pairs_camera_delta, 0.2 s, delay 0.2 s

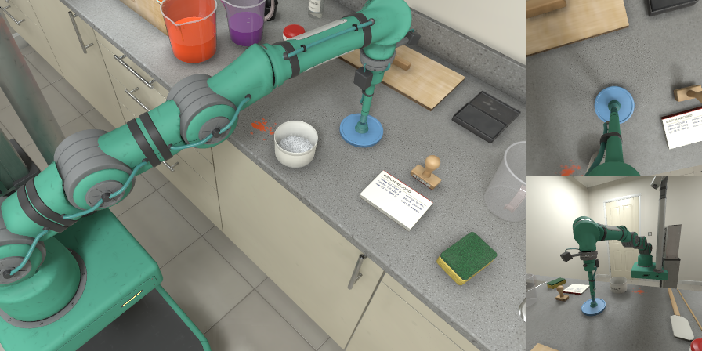R 238 -114 1092, 4 58 81, 64 61 -47, 0. Camera 816, 0 -60 -80

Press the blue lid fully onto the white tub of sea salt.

position x=-2 y=+3 z=+2 rotation rx=+0.0 ry=+0.1 rz=-0.1
